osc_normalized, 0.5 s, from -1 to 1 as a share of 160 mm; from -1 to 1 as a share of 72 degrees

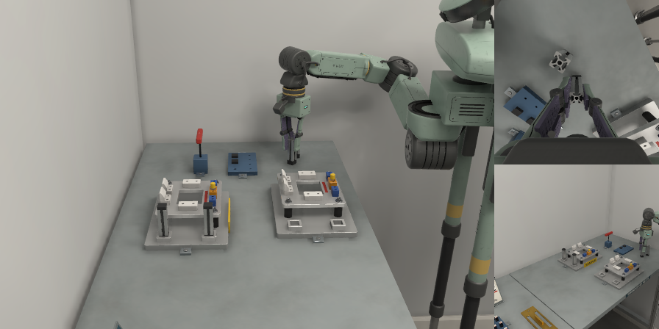R 580 -170 66, 0 0 -100, -85 53 0, 19. Base. Camera 527 1350 669, 11 -91 -40, -99 -12 -1

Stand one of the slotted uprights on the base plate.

[-0.012, 0.215, 0.268, 0.001, 0.000, 0.057, 1.00, 0.000, 0.000, 0.000]
